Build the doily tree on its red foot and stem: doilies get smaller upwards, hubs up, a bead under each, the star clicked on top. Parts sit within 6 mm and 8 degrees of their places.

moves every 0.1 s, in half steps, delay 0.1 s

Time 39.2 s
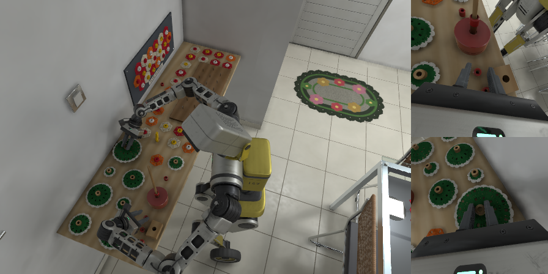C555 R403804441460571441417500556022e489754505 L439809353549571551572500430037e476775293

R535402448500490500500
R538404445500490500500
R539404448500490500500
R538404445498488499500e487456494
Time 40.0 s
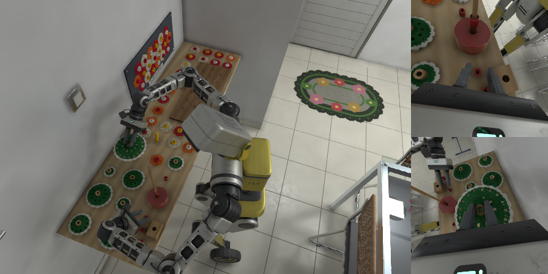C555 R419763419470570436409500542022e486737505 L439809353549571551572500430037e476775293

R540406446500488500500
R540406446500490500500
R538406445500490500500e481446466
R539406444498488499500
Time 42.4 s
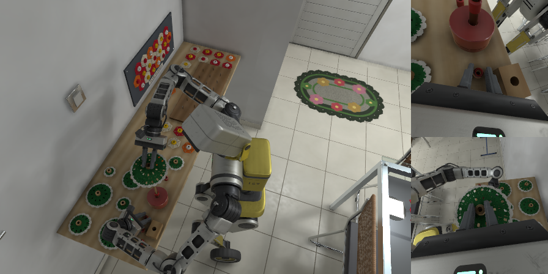C555 R451735374485571431402500520022e473714481 L441819354549571551572500430027e478779294

R499600502
R500610500 L500500500500500500497
R500614500500500500497e493546510
R500614500500500500496e493544505 L500500500500500500497
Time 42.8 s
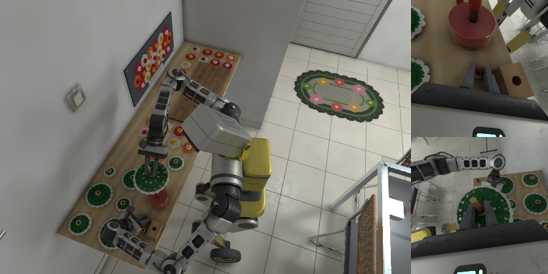C555 R451754374485571431402500521021e471723483 L441820354549571551572500430021e478779294

R500614500500500500509
R500614500 L498500499
R500612500 L487496487500500500496
R500606500 L473488473500500500509
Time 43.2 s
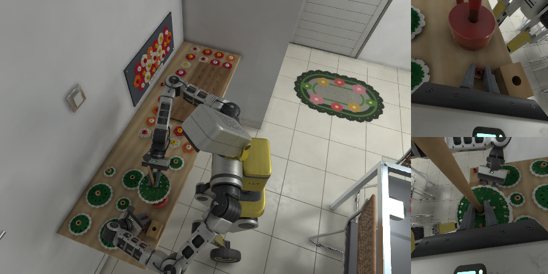C555 R451779374486571431402500520021e469734484 L441820354549571551572500430020e478779294

R500582500 L466476465
R499552502e499524497 L471460470500496500500
R499526502 L487432489498490499500
R500510500500500500519 L506408510498484499509
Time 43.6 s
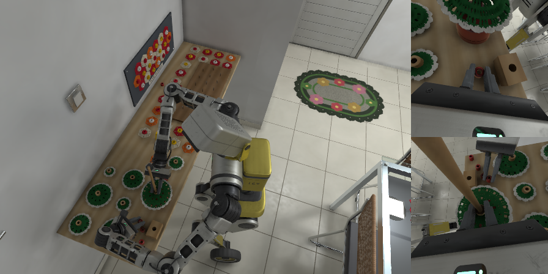C555 R451796374486571431402500520021e468744483 L435815348549571552572500431021e475776294

R500502500 L517394520500484500500
R499500502 L519390521500482500500
R502498510 L520388523501482498509
R505494525 L520388523503482499500
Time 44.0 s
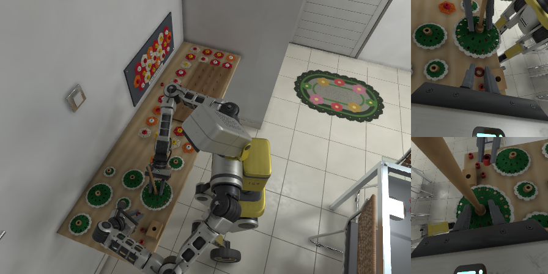C555 R451798375486571431402500520040e468745483 L437793351542571556580500440021e477770289

R512486557 L520390523503482499500e497462483
R519478588 L518390522500482500500
R522468603 L520388523500482500500
R522460603 L520390523500482500500
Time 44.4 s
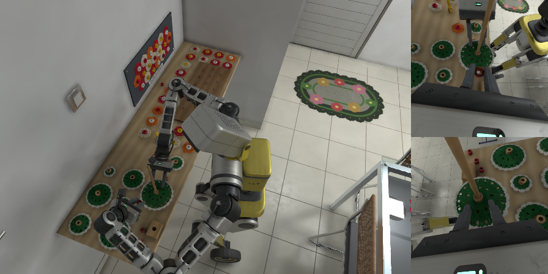C555 R453795386485570431402500520040e475742493 L441769356534571562588500452021e476762286

R521454600 L518390522501482498500
R520456595 L519392525501482498500
R515468572e577486547 L521398535500484500500
R511478546 L522410545500486500500e471444521
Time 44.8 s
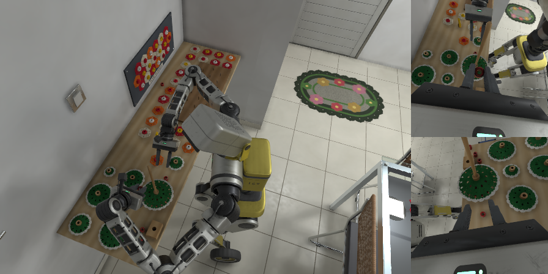C555 R458785409485570430402500521040e499738513 L446743362524571566594500466021e470750288

R504490522 L518438545e482452513
L513464540501496498500
L507484526
R500502500 L503496513
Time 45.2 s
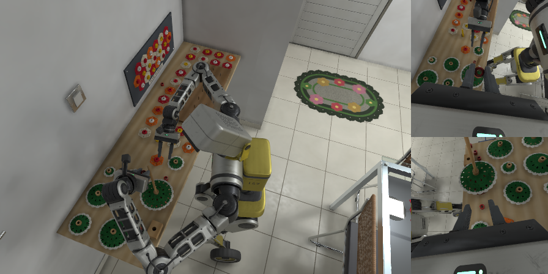C555 R459783414485570431402500520040e502737515 L449731370521571567596500471021e467743291

L501500503502500501500
hold
hold
hold
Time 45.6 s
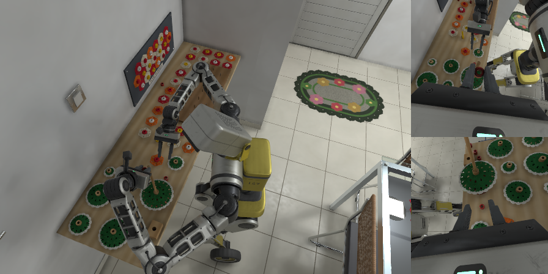C555 R459783414486571431402500520040e502737515 L450731372521571568596500471021e466743291

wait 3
L502500510500500500507
L505502521
L508502533
L511504537
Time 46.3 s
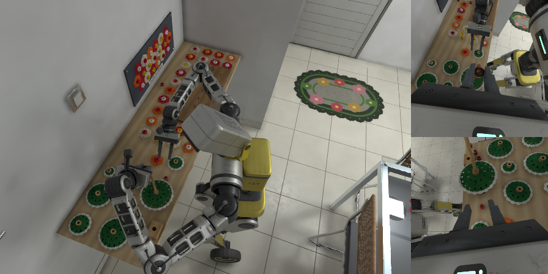C555 R459783414486571431402500520040e502737515 L450731374521571568596500471020e465743292

L508506524
L504508511
L501512503
L500520500
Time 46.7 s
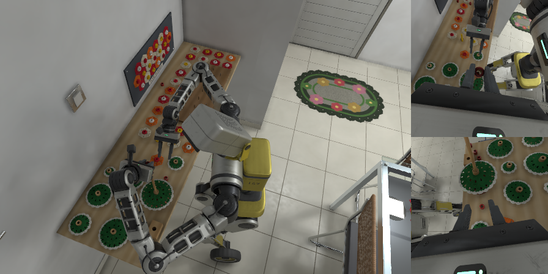C555 R459783414486571431402500520040e502737515 L452733379521571568596500471020e464743295

L498536499
L500556500
L500584500
L500604500
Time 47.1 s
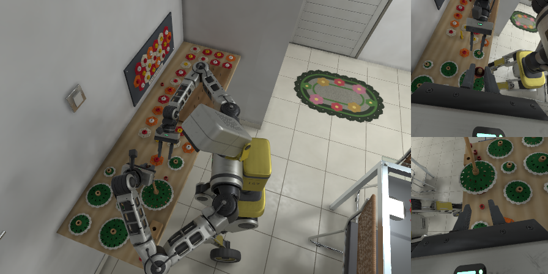C555 R459783414486571431402500520040e502737515 L451742379521571568596500471020e465747293

L499614497
L501614498
L500614500
L500614500
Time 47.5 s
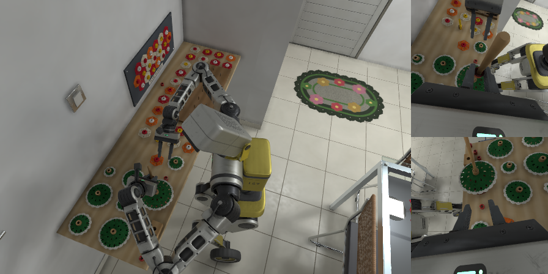C555 R459783414486571431402500520040e502737515 L452766379521571568596500471020e473759287

L498612499
L498604499
L500580500
L500554500
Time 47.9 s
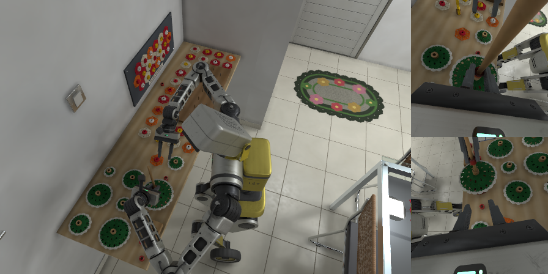C555 R459783414486571431402500520040e502737515 L451789379521571568596500470020e480768285

L500528500
L500510500500500500520
hold
hold
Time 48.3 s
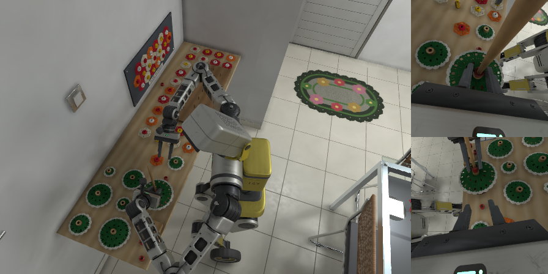C555 R459783414486571431402500520040e502737515 L451795379521571568596500471040e482771285

hold
L498500499
L498500495
L496498487
L486494457
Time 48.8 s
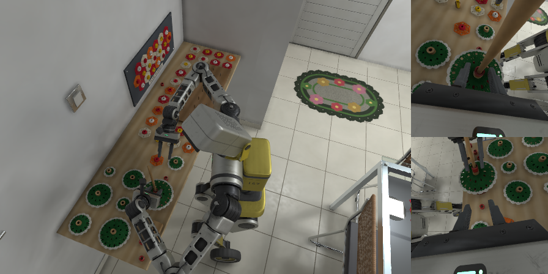C555 R459783414486571431402500520040e502737515 L451794378521571568596500471040e482771284

L470492427
L445500417500498500500
L424512424
L411520431500498500500
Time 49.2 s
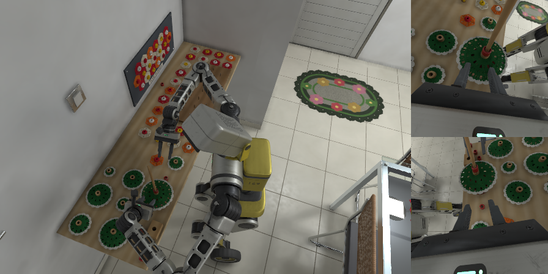C555 R459783414486571431402500520040e502737515 L443794364520571568596500472040e486768280

L411522433500498500500
L411524433498496499500
L410524435
L409526436499498502500
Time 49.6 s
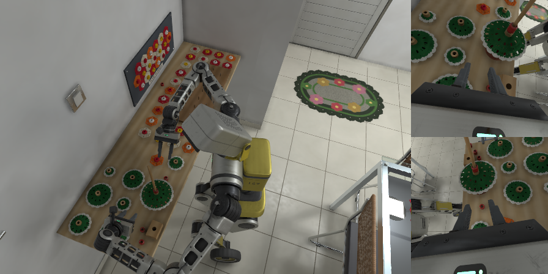C555 R459783414486571431402500520040e502737515 L423799349519570568596499473040e481768284

L412524438499498502500
L431518450
L454512468497498501500
L475508483
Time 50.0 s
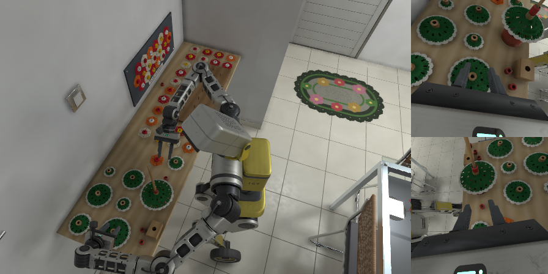C555 R459783414486571431402500520040e502737515 L407803337519570569597500474040e470766293

L489504495
L496502498
hold
hold
